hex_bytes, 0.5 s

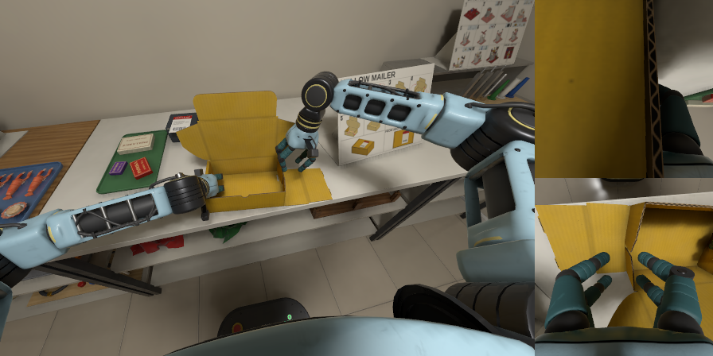R 75 393 382, -18 98 -2, -97 -18 -15, 36, tips 19 -26 131, 19 26 131, -19 26 131, -19 -26 131. L -188 465 364, -8 71 70, -99 3 -14, 3, tips 18 13 129, 19 -6 127, -19 -8 128, -19 12 129. Base. Head -10 50. Camera 503, 0 77 64, 100 0 0

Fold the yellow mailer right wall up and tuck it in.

8004E475B38B7F07EAAD78008008008008008008008008008008008008007FA7FF800800800FFF800800800800800800800800800800800800800800800800800
